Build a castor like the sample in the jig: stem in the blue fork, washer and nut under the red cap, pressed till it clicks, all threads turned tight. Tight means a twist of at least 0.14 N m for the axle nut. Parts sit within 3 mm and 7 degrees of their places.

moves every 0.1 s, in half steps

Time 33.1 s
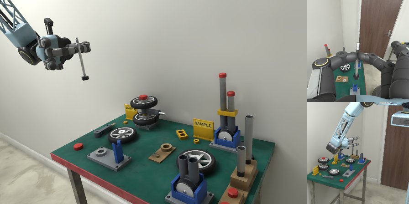C520 R443512415580500439439500420000t500486658i530594676m500509660r470595676e363413404

R500530500e500532500
R500538498e500540500
R502546498e500548500
R500554500e500556500
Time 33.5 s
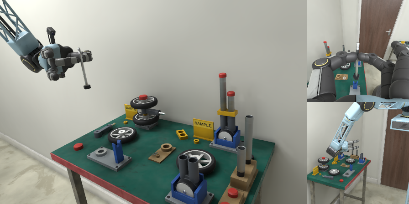C520 R443521415580500439439500420000t500486658i530594676m500509660r470595676e363421404

R500562500e502562502
R500552500t500504497m500496499r500499500e502552500
R500546500e502546500
R500542498e500544500
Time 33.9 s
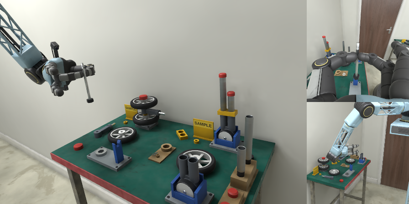C520 R443531415580500439439500420000t500486658i530594676m500509660r470595676e363432404

R500544498e500546500
R500548500e500550500
R500548500e502550500
R502548500e502550500
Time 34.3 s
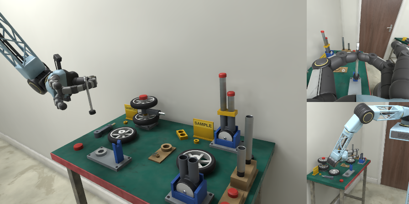C520 R442542415580500439439500420000t500486658i530594676m500509661r470594676e363443404

R502544500e500548500
R500544498e500548500
R500544498e500546500
R500546500e500548500
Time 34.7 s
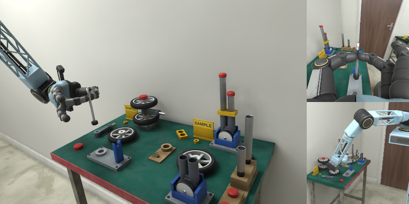C520 R443552415580500439439500420000t500486658i530594676m500509661r470594676e363452404

R500548500e500550500
R500548500e500548500
R500546500e502548500
R502546500e502548500
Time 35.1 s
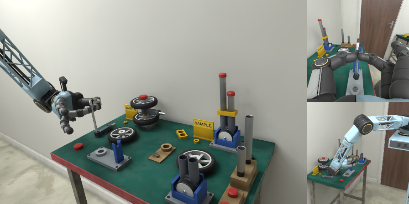C520 R443561415580500439439500420000t500486658i530594676m500509661r470594676e363462404

R500546498e500548500
R500544498e500546500
R500534500e498538500
R502524500e498530500
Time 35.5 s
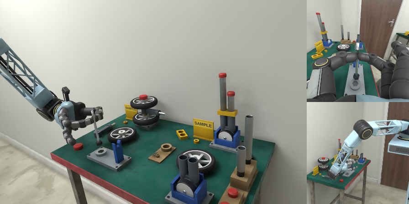C520 R443571415580500439439500420000t500486658i530594676m500509661r470594676e363471404

R500514500
hold
hold
hold
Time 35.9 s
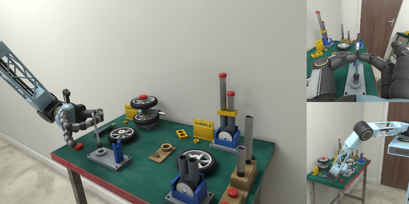C520 R442573415580500439439500420000t500486658i530594676m500509661r470594676e363473403

hold
hold
R500504502500512500500
R500508506500524500500
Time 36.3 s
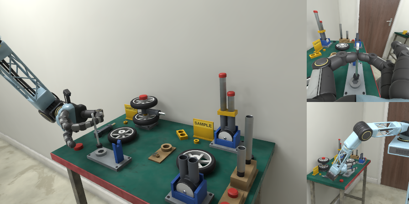C520 R442573415576500435435500424000t500486658i530594676m500509661r470594676e364474404

R504512508500532500500
R504512506500530500500
R502508502500520500500
hold
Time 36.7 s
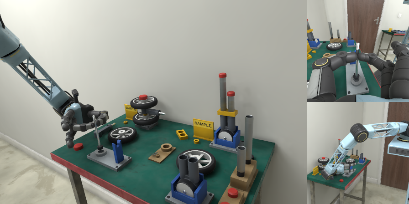C520 R442575416564500423423500436000t500486658i530594676m500509661r470594676e375480407

hold
hold
hold
hold
hold
